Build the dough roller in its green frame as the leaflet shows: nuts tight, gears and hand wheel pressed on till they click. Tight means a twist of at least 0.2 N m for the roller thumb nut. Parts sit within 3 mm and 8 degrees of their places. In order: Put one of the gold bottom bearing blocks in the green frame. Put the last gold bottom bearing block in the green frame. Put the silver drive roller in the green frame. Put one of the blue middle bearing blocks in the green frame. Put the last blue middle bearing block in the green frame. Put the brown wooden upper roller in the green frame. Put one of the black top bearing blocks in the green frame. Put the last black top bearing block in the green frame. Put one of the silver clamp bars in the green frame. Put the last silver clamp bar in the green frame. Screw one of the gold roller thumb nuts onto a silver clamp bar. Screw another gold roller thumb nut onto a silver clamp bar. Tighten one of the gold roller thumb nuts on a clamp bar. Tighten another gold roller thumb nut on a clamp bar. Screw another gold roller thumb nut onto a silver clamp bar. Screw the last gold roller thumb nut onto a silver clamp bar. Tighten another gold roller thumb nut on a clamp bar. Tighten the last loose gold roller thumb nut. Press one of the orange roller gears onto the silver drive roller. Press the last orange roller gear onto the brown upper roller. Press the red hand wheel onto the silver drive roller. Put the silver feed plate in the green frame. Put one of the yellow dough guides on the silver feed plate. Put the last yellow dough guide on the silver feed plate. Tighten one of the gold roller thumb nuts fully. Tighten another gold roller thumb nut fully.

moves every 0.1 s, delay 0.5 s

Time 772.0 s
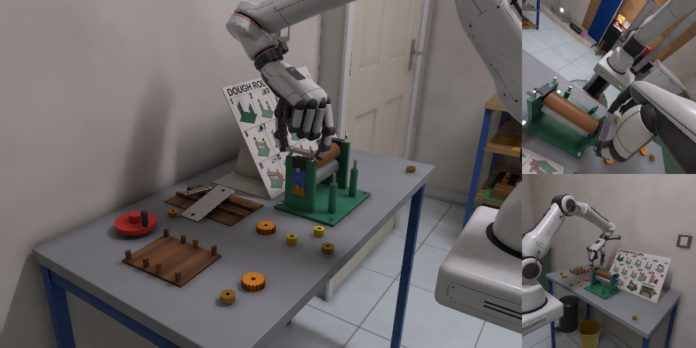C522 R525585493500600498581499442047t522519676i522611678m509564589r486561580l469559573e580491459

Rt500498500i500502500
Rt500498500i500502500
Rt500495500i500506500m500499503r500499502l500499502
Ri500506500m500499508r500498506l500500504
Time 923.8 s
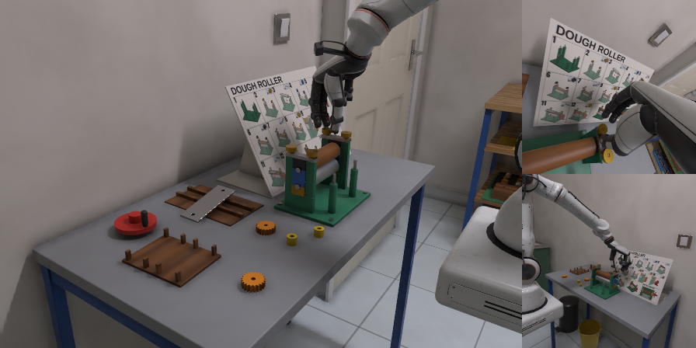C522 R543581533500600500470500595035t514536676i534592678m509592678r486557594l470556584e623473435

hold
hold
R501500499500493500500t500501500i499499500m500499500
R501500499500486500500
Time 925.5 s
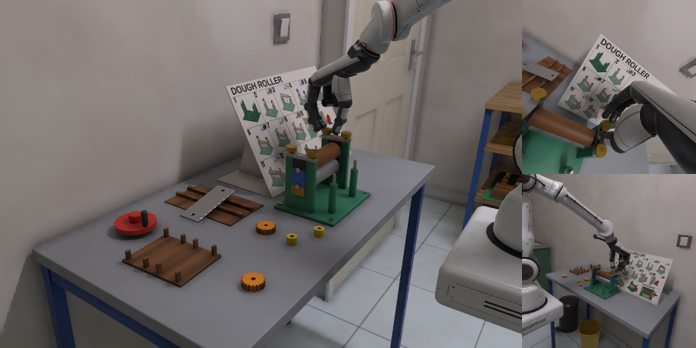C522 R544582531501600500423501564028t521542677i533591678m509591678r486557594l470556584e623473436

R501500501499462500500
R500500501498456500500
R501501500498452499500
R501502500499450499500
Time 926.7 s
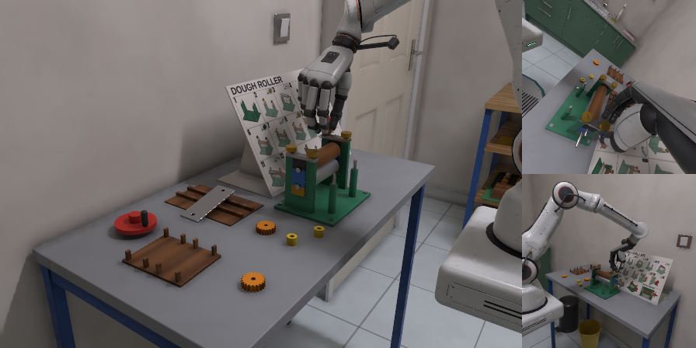C522 R544582532498600502442500418022t522544677i533588678m509588678r486557594l470556585e604487474

R501499498500525500500t503526491m499491496r500500496l501501496
R501499497500538500500t503526491i498488496m499491496r500500496
R500498497500547501500r500501496l500501497
R500498497500552501500t504526491r500501496l500501497
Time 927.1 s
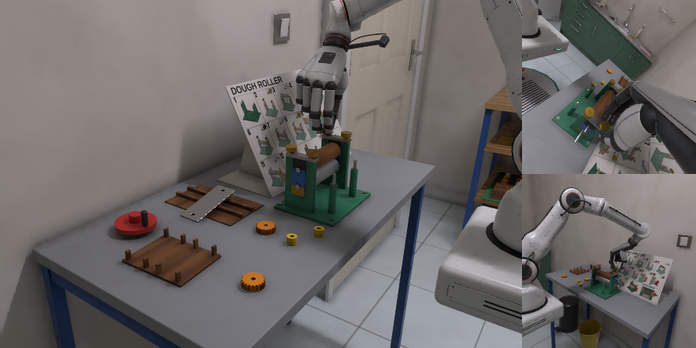C522 R544582532499600500452500413017t521546676i533585678m509584677r486557592l470556583e602489476

R500498497501551501500r500501496l500501497
R500498497501546501500
R500498497502541502500r500501497l500501497
R500498497502536501500
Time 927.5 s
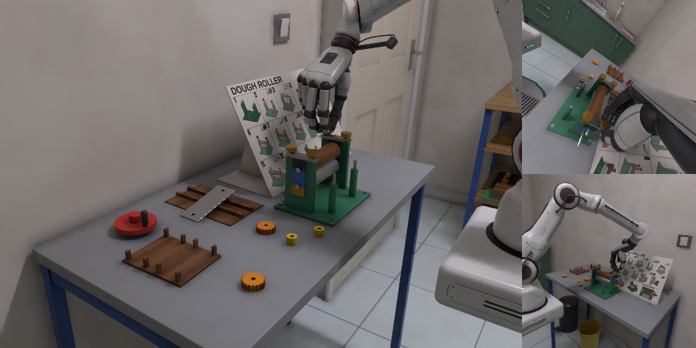C522 R544582532501600500420501440015t521547676i533584677m508583676r486557587l470557578e610482466

R500498497502531501500t505526491r499502498
R500498498501527501500
R500498498501524500500
R500498498501521500500t506525492m500489496r500502499
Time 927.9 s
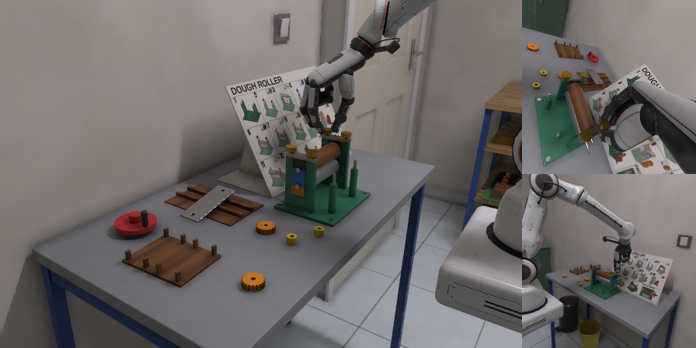C522 R544582532501600498400501508015t520547676i533584677m508583676r486558582l469558575e618475448

R500498498501520500500
R500498498501518500500
R499499498501517500500
R499499498501516500500t507523493m500489495
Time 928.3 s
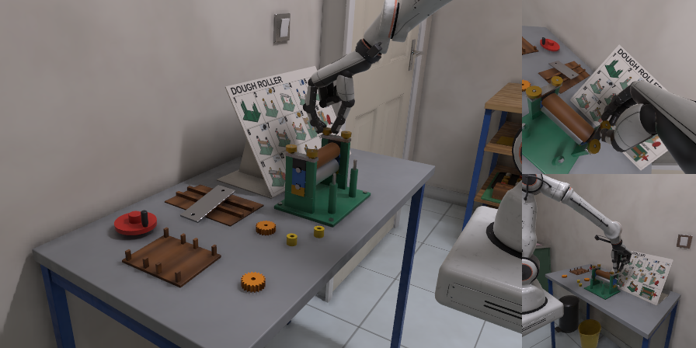C522 R544582531500600499414501551015t520548676i533584677m508584677r486560580l469559573e622473438

R500499499501517500500
R500499499500517500500t507521493i498489496
R499499498500517499500m499490495
R499499498500519499500t506520493i498489496
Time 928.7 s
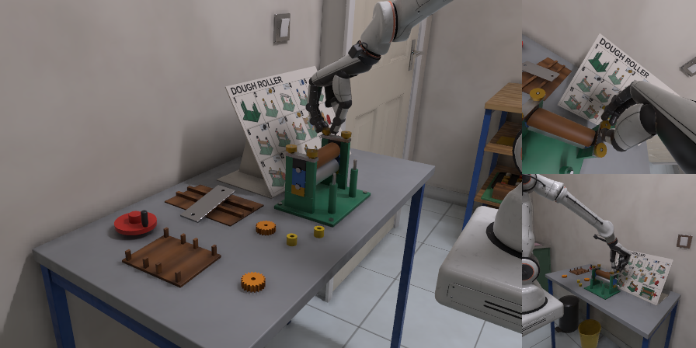C522 R544582531500600499432500573015t520548676i533585678m508585677r486561580l469559572e624473434

R499499499500522500500t506519494m500490496
R499499499501526500500t506520494i498488496
R499499499501529499500t506522493m500489496
R499499499500536499500
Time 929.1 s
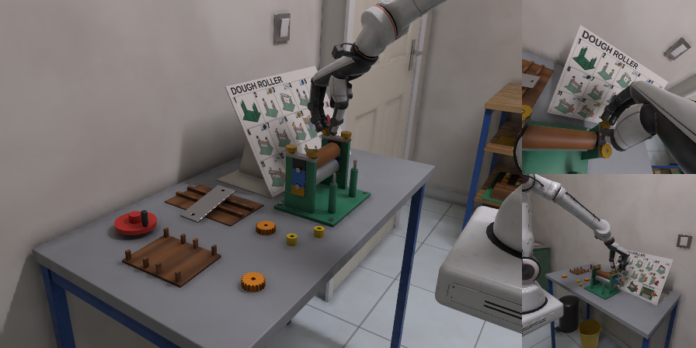C522 R544582531500600499452500588016t521548676i534585678m509585677r486561580l469559572e624473433

R499499500500543500500
R498499501500547499500t506520493
R498499501500549499500
R498499502500551499500t506519494i497489496m499491495
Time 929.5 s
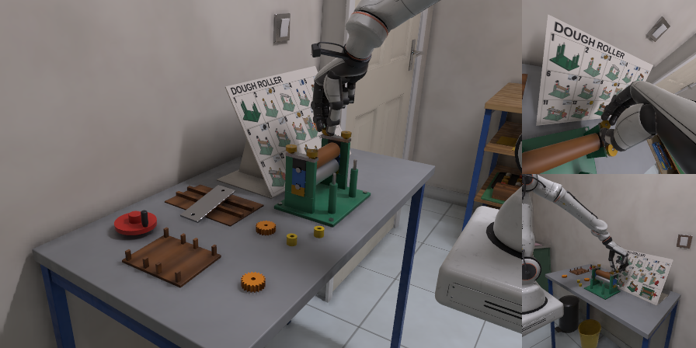C522 R544582531500600500486500599016t521548676i534585678m509585677r486561580l469559572e621473436

R499499502499552499500
R500499502499553499500
R501501501499553500500t504520494i498490497m500490496
R501503500499550500500t504517494i499493497
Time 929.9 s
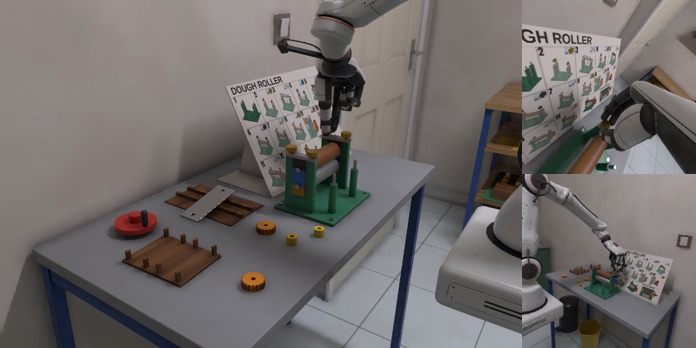C522 R544582531500600500548500588015t521548676i534585678m509585677r486561580l469559572e606476445

R501504500498542500500t499511496i500497499m500494498
R500505499498529499500t499507498i500499500r500499501l501500501
R501505498499515500500t499499500i500504501m500499499r500499502l501499502
R501505498499505500500t500488502i501510502m501504500r500499507l501497508
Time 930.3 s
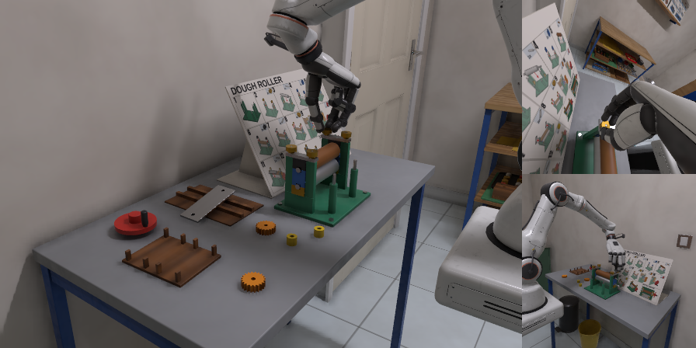C522 R543581532500600501593500538011t523551676i533582677m508584676r486561580l469559572e593483456

Rt500484503i501513503m501506501r500498508l502496508
R500504498t500482504i501514504m501507502l501498509
Rt499480505i500506501m500504501
Rt498478505i500501500m500501500r500500503l500500502
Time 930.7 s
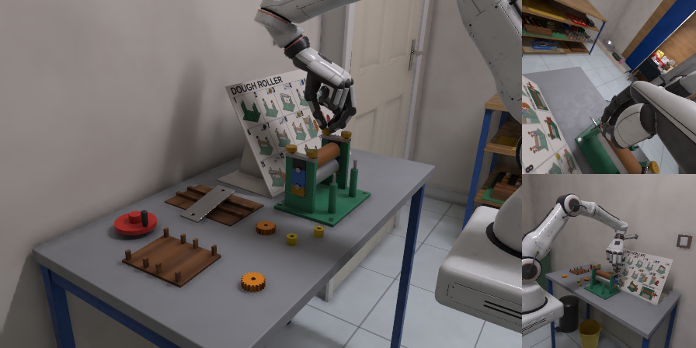C522 R543581533500600501597500475002t522558673i533578675m508585677r486561580l469559573e585493468

R501501500500495500500t499495501l500500501
R502499499500484500500t500503499r500500503
R502499499500472500500t500506499i500499500r500499502
R501499499501461500500r500499502
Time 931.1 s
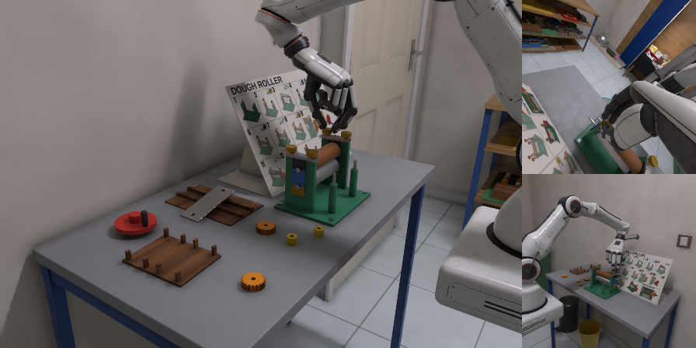C522 R543581532500600500596500474022t522548675i533592679m509591678r486558589l470555583e584493469

R500499499501455500500t500502500
R500499498501453500500
R501499498501454501500
R502499498501454501500
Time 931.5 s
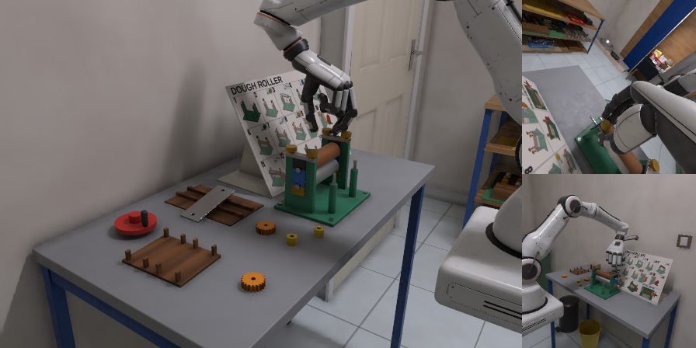C522 R543582532500600499599499490032t521539677i533592678m509591678r486558592l470555584e586490465

R502498498502453501500
R502498498502453501500
R502498499501454501500
R502499499501453501500
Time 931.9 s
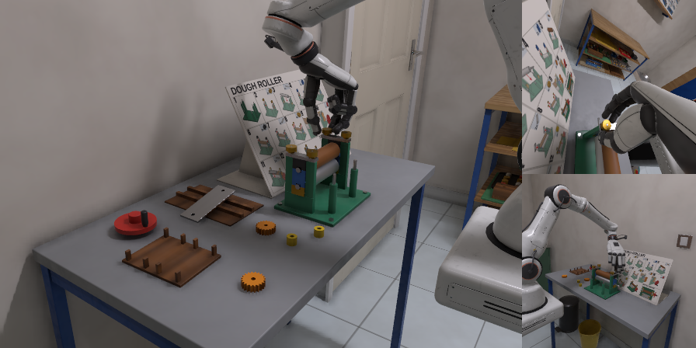C522 R543583532501600499588500547029t521541677i533591678m509591678r486557593l470555584e594483455

R502499499501458501500t500505500i500494500m500495500
R502498499501469502500
R501497501501481502500t500505500i500494500m500495500
Rt500505500i500499500m500501500
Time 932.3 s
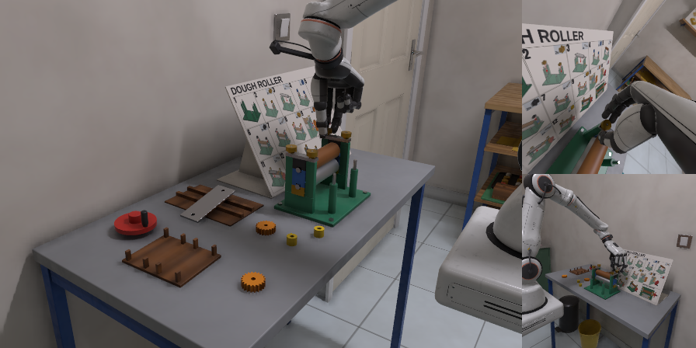C522 R543583531501600499529500596028t521541677i533591678m509591678r486557593l470555584e614474440

Rt500502499i500497499m500499499
R501499500500502501500t500511497i499493498m500494498r500500498l500501498
R501499500500506500500t501521492i498488496m499488495r500500496l501500496
R501499500500513500500t502529489i497485495m499484494r500500496l501501496
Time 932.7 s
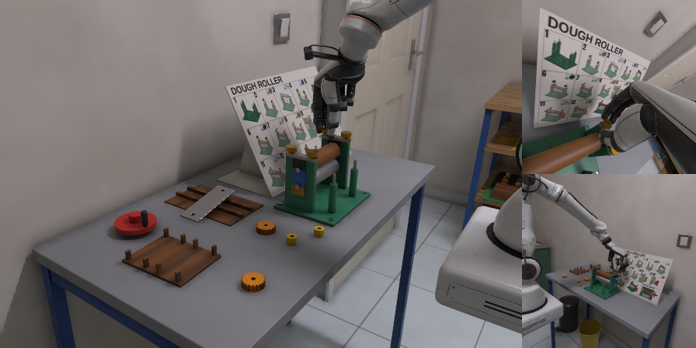C522 R544583531501600500474501597020t521546677i534587679m509588678r486557593l470555584e623473435

R500499500500523500500t502525490i497487495m499487494r500500496l501501496
R500499500500534500500t503527490i497486495m499486494r499500496l501501496
R500499500500541500500t505527490r499501496
R501499501500544499500r500501496l500501497
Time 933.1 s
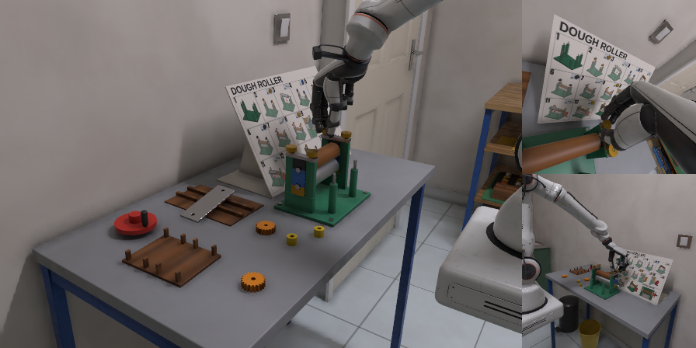C522 R544583531500600500472500596017t522548676i534585678m509588678r486557593l470556584e623473435

R501499501499541499500r500501496l500501497
R501499500499534499500
R502499500499523499500t508527490r499501497l500501497
R502499500499511499500t508525491i498488496m500487495
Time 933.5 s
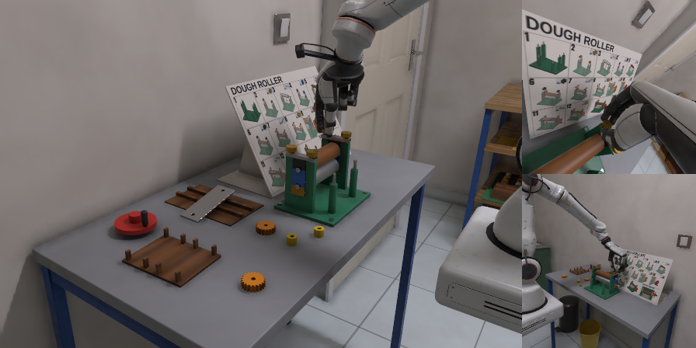C522 R543583531499600500513500599013t519550676i534583678m508586677r486557586l470557578e615474440

Rt507520494i498491497m500490496r500502498l500501498
Rt507523492i497489496m500489495l500501499
Rt507526490i497487495m500487494r500502499
R502499499499504500500t507528490
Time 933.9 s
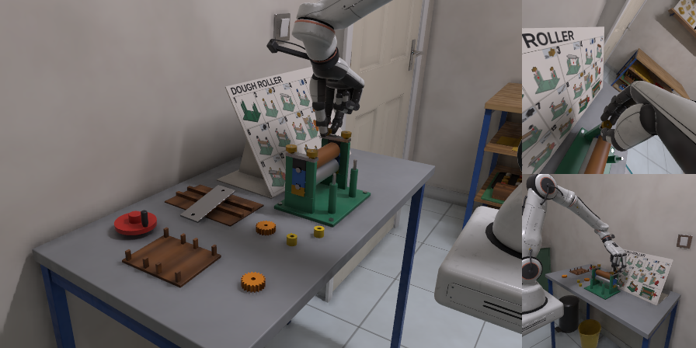C522 R543583532500600501563500577013t518550676i534583678m508586677r486558582l470558575e603478448

R502499500499513500500
R502499500500520500500m499486494
R502499500500522500500t508528490
R502499499499518500500
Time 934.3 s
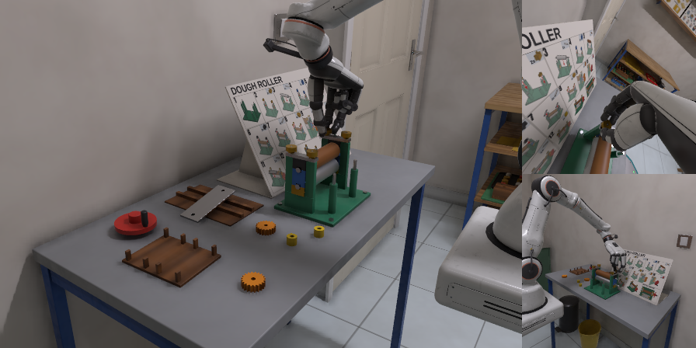C522 R543583532500600500567499574013t519549676i534583678m509586677r486560580l469560572e602478448

Rt511528490m499484493
Rt513529489
hold
R502499498499502501500
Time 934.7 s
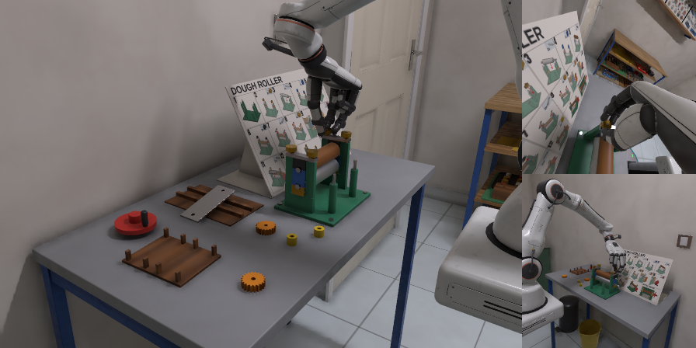C522 R543583532500600501584499555014t517549676i534581677m509587678r486561580l469560572e596481452

Rt515529489m498483492
hold
Rt509516495i498494498m499490496
R502499498499502501500t501502500i500499500m500499500
R502499498499503501500t500499500i500501500m500501500
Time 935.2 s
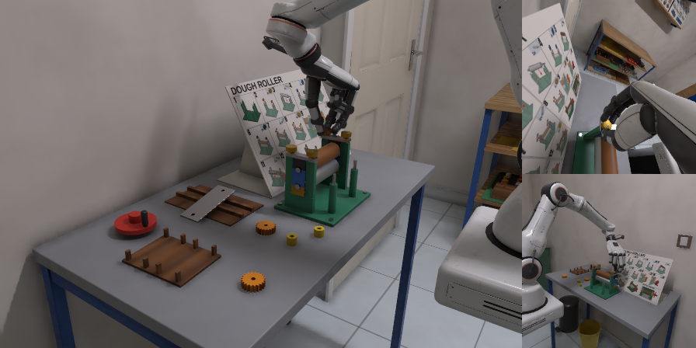C522 R543583532501600501587499549014t516549676i534581677m510588678r486561580l469560572e594482454

Rt500499500i500501500m500502500
R502500498t501498500i499502500m500502500
Rt501498500i499502500m500503500
Rt503494500i499507499m500505500r500498503l500499502
Rt504495500i499508499m499502499r500499505l501497507
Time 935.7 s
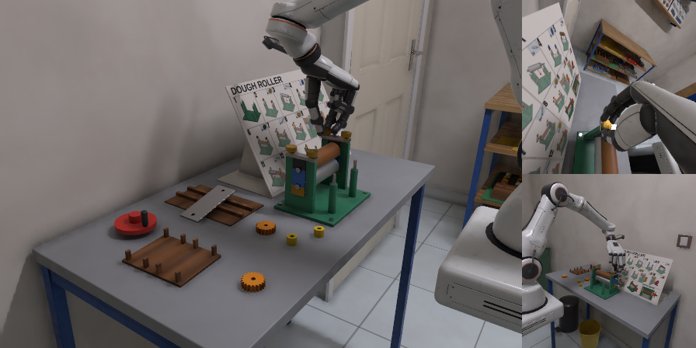C522 R543583532501600501588499548016t515548676i535581678m510588678r486561580l469560572e594482454

Ri499508500m499500500r500496507l501498505
Rt503500501i500502501m499498500r500498508l501498507
Ri500498500r500499507l501499506
R501499500500498500500i500497500l501499505
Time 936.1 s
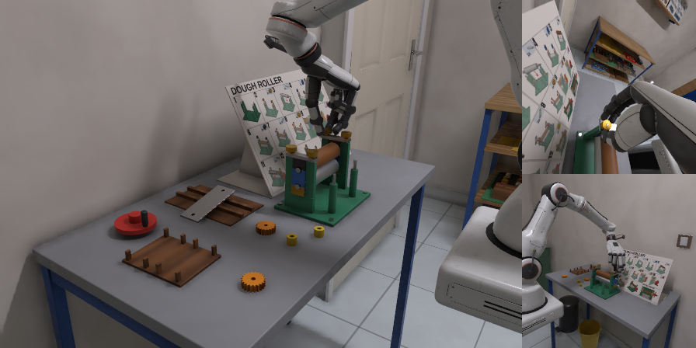C522 R543583532500600500589500546022t516545676i534586678m510591678r486561580l469560572e594482454

R501499500500489500500r500500503
R501499499500478500500r500500502l500500501
R502498498500467500500l500500501
R502498498501459500500
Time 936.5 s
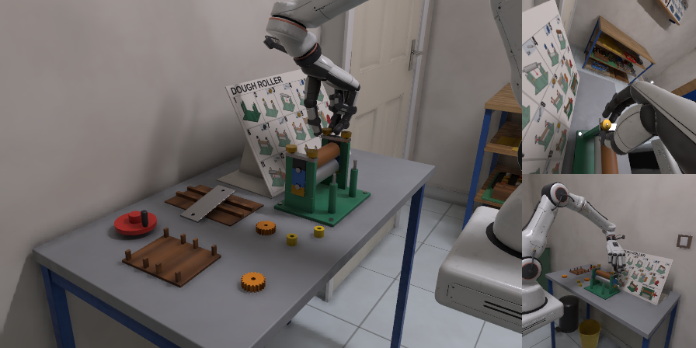C522 R543583532500600500589500546030t520541677i534593678m509592678r486557589l469556580e594482454

R502499499501455501500
R502499499501455501500
R502498498501455501500
R501498498501456501500t500504499i500499500m500498500
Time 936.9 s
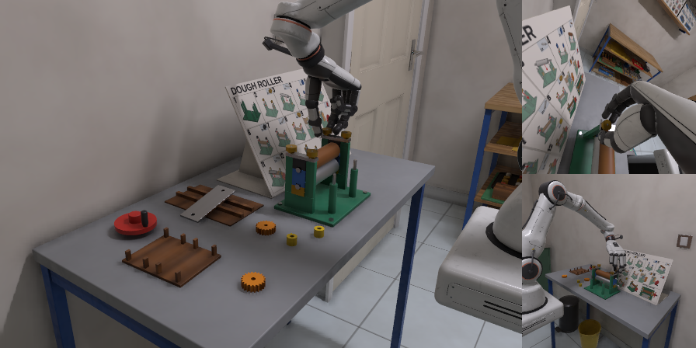C522 R543583532500600499580500560028t521542677i534591678m509592678r486557593l470556584e597480452

R501498499501464501500t500507499i500496500m500495500
R502498500501475502500m500495500
R502498500500487502500t500504500i500496500m500499500
R501498500500497501500t500498500i500496500
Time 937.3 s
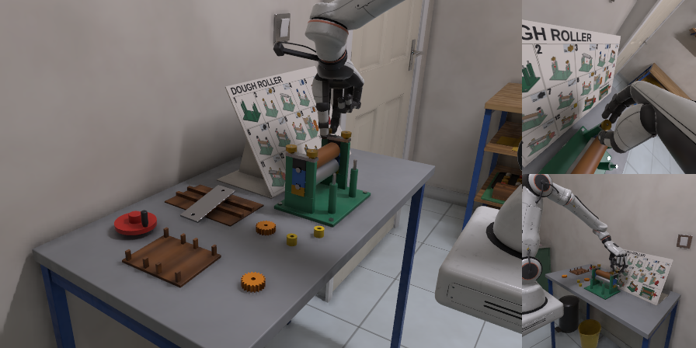C522 R543583531501600499519500598028t521542677i534591678m509592678r486557594l469556584e616474439

Ri500499500m500501499
R501499500500503501500t500509498i499497499m500493498r500500499l501500499
R501499500500510501500t502521494i498492497m500488496r500500496l501500496
R500499500500518500500t502524492i498489496m500487495
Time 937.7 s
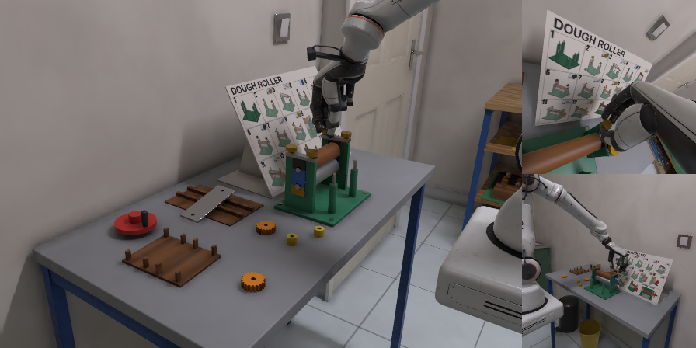C522 R544583531501600500472500596020t522547676i534587678m509588678r486557594l469556584e623473435

R500500500500529499500t502520493r500500496l501501496
R500499500500538500500t503523492i498489496m499488495r500500496l501501496
R500499501500543500500t506525491i498488496m499486494r500500496
R501499501500543499500t509527490m499485494r500501496l500501497
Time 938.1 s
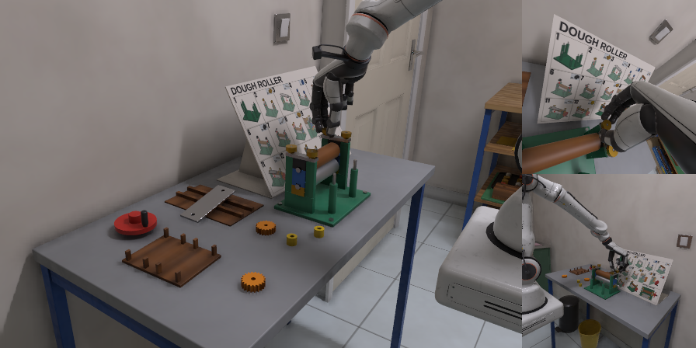C522 R544583531500600500474500597017t522548676i533586678m509587678r486557593l470556584e623473435

R501499501499538498500r500501496l500501497
R501499500499530499500t511527490m499485493r499501496l500501497
R501499500499517499500
R502499500499506499500r499501497l500501498
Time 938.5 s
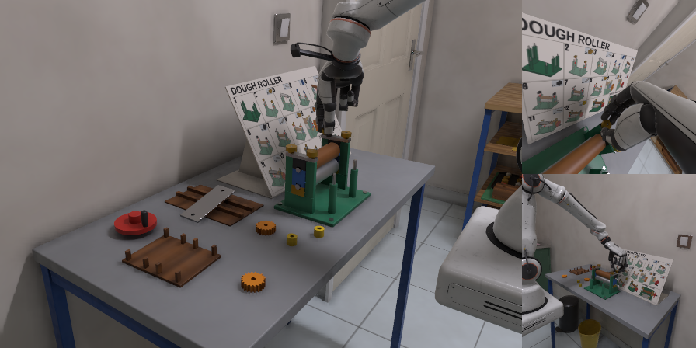C522 R543583531499600500521500598013t517550675i534584677m509587678r486557587l470557578e614474441

hold
Rt512527490r500502498l500501498
R502499500499501500500
R502499500499509500500
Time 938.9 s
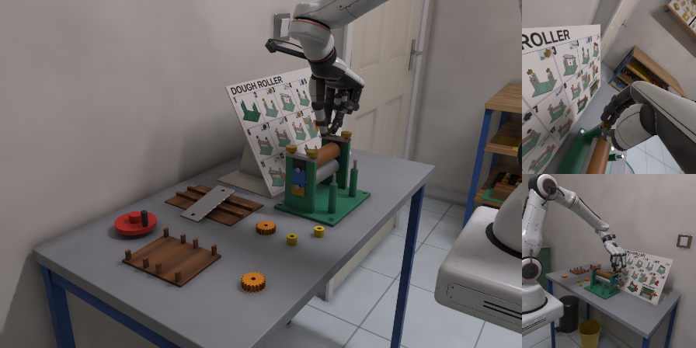C522 R543583531500600501566499575013t517551675i535583677m509587678r486558582l470558574e602478448

R502499500500517500500t513527490i496489496r500502499
R502499500500521500500
R502499500499521500500
R502499500499515500500t514528489
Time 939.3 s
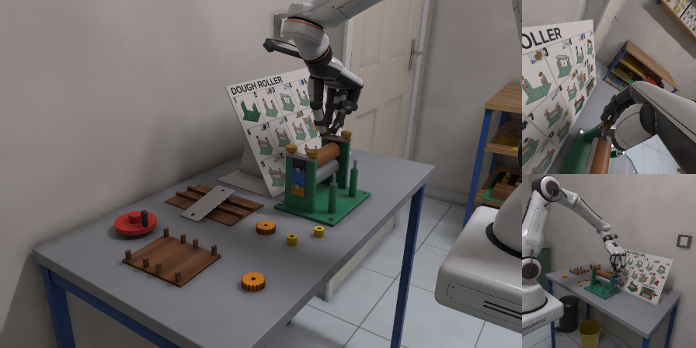C522 R543583531501600500567499574013t517551675i535583677m509586678r486559580l469559572e602478448

hold
hold
R502499499499501500500t511523492i498490496m499488495
R502499499499502500500t504509498i499496499m500495499
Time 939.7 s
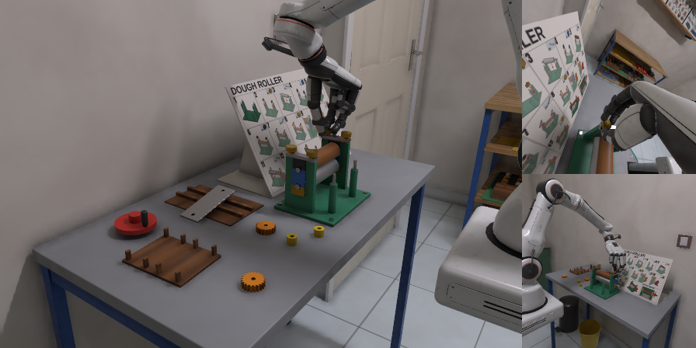C522 R543583532500600501583499556013t518550675i534583677m509586677r486561579l469559572e596481453

R502499499500502500500t500499500i500501500m500501500
Rt500499500
Rt500499500i499502500m500502500
Rt501499500i499502500m500502500
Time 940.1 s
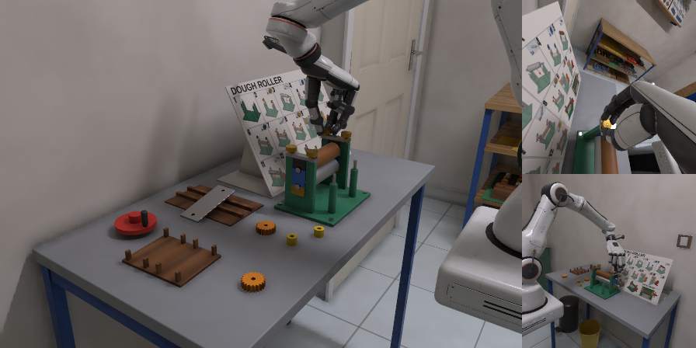C522 R543583532500600500588500548013t519550676i534584677m509586677r486561579l469559572e594482454

Rt501495500i500504500m500505500r500499501l500499501
Rt502493500i500505500m500503500r500498506l501498505
Rt502495500i500505500r500498505l501496506
R501499500t502499500i500501500m500499500r500498509l501498507
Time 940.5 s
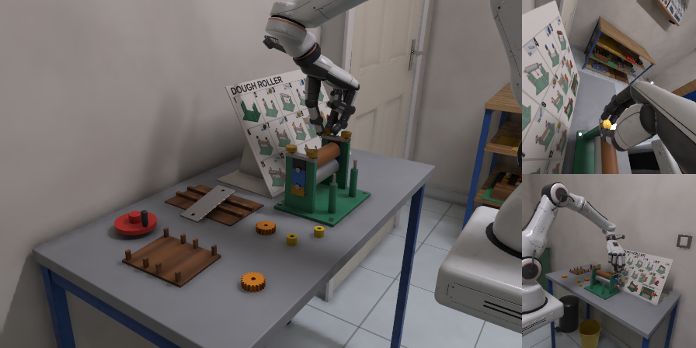C522 R543583532500600500589499546018t518548676i534586678m509588678r486561579l469559572e594482454

Rr499499506
R501499500500497500500r499500505l501500503
R501499499500487500500r500500503l500500502
R502499499500476500500r500500503l500500502
